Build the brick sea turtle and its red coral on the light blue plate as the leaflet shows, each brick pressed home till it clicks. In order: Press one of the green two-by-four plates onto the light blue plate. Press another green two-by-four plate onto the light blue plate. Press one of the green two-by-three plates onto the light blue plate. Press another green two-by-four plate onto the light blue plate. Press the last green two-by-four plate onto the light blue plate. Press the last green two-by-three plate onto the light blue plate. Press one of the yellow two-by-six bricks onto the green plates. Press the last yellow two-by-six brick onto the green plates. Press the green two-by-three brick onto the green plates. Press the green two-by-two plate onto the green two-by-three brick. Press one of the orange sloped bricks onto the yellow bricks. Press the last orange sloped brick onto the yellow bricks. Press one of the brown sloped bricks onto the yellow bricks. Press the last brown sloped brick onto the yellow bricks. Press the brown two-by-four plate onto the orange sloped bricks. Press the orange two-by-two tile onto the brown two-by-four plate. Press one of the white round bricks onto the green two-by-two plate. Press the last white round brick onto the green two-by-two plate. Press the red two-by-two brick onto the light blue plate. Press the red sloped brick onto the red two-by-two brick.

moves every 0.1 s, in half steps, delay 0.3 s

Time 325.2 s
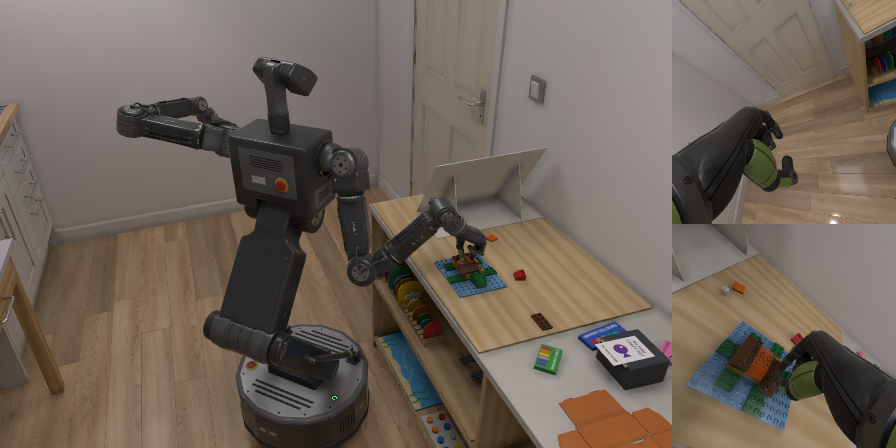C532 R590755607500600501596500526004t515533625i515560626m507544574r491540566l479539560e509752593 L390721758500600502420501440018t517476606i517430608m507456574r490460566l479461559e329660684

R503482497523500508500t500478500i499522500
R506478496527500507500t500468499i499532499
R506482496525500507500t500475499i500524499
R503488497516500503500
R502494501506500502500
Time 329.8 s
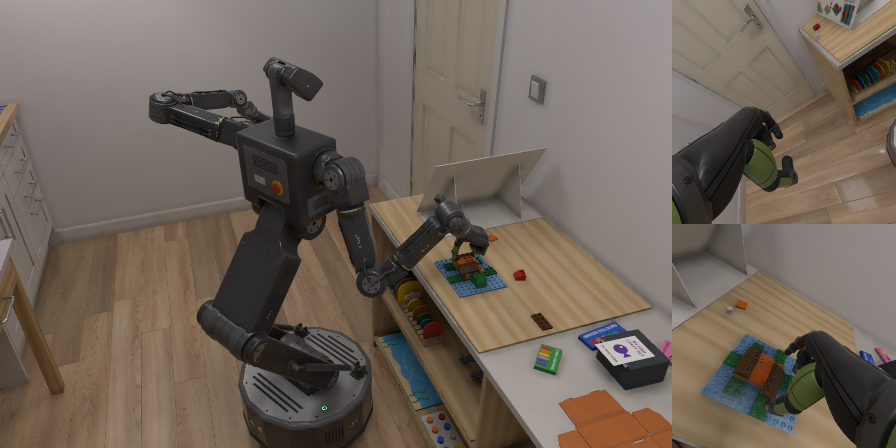C532 R590751607494598521596500527054t515500624i515593625m507544574r491540566l479539560e515754581 L430721766501600501406501466018t517476606i517430608m507456574r490460566l479461559e348660713

R508500556500492500500 B499496476
R509500554502490501500 B499496475
R511500555502490501500 B499497475
R511500555500490500500 B499497474
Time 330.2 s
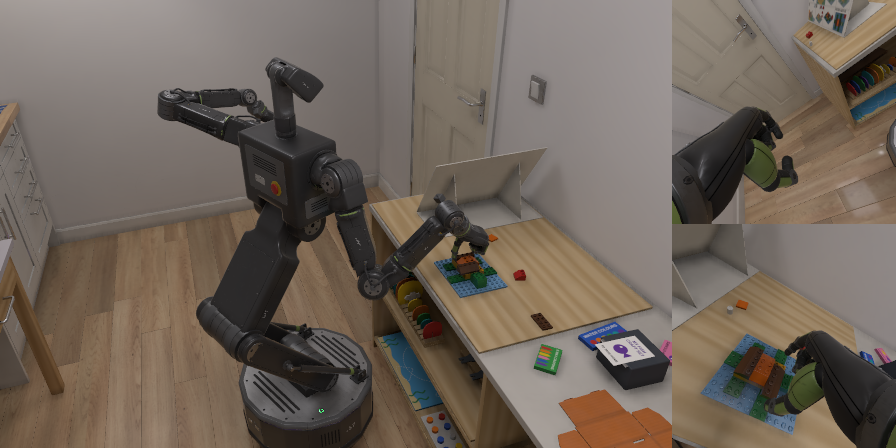C532 R590751608494598520596500526054t515500624i515593625m507544574r491540566l479539560e515754578 L439721766501600501404501473018t517476606i517430608m507456574r490460566l479461559e355660719

R508500558500490500500 B499497475
R508498558500490500500 B499497474
R510500556500490500500 B499497474
R510500556500490500500 B499496474
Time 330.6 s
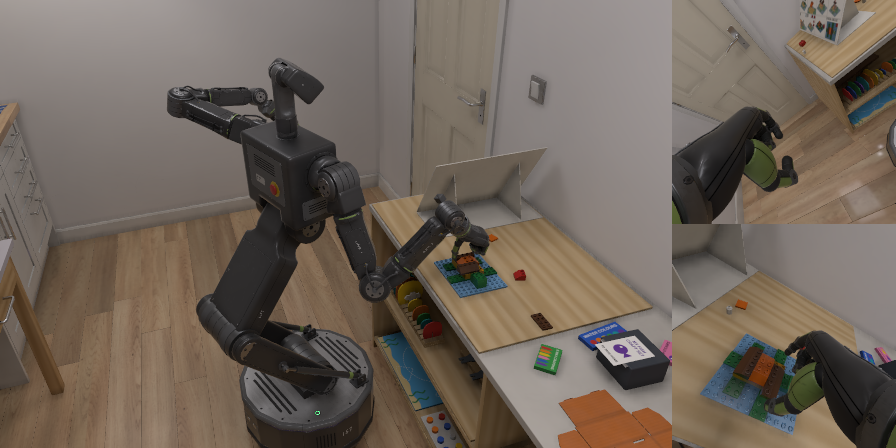C532 R590751608494598521596501527054t515500624i515593625m507544574r491540566l479539560e516754575 L450721765501600501402501481018t517476606i517430608m507456574r490460566l479461559e361660725

R508500556502490501500 B499496475
R509500554502490501500 B499497475
R509500554501490498500 B499497475
R508498556501490498500 B499497475
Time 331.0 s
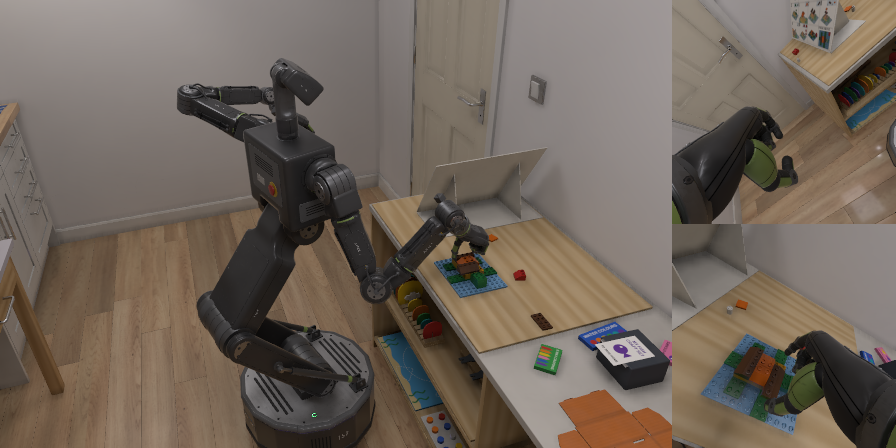C532 R590751608494598521596501526054t515500624i515593625m507544574r491540566l479539560e516753573 L460721763501600501401501488018t517476606i517430608m507456574r490460566l479461559e369660730

R508500556500490500500 B499497475
R509500554500490500500 B499497475
R508500551500490500500 B499497476
R508500551500490500500 B499497476
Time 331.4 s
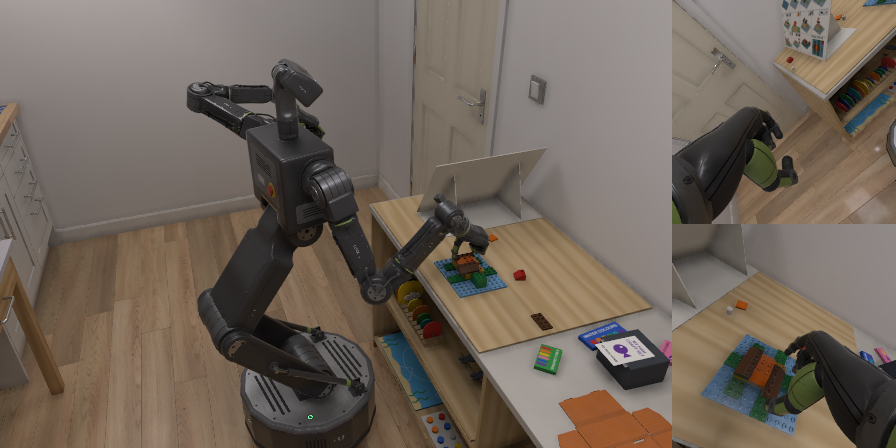C532 R590751608494598521596500526054t515500624i515593625m507544574r491540566l479539560e516753572 L470721761501600501400501496018t517476606i517430608m507456574r490460566l479461559e376660735

R508498551502490501500 B499497476
R508498549502490501500 B499497477
R508500549500490500500 B499497477
R507500547500492500500 B499497478
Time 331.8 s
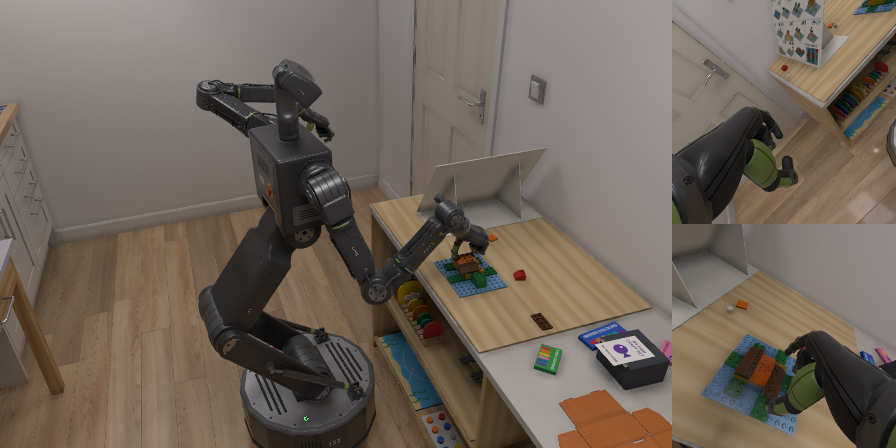C532 R590751608494598521596501527054t515500624i515593625m507544574r491540566l479539560e515752571 L479721758501600501400501503018t517476606i517430608m507456574r490460566l479461559e384660739

R507500547500492500500 B499497478
R508498545501492498500 B499497479
R506498542501492498500 B499497479
R506500542502492501500 B499497480
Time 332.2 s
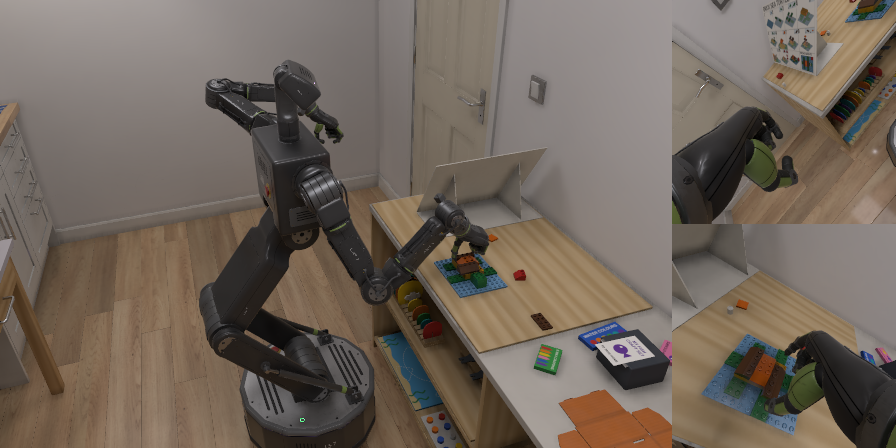C532 R590751608493598520596501527054t515500624i515593625m507544574r491540566l479539560e515751570 L487721755501600501400501510018t517476606i517430608m507456574r490460566l479461559e391660742

R506500542502492501500 B499497481
R506498538500492500500 B499498482
R505500535500492500500 B499498482
R505500535500494500500 B500498482
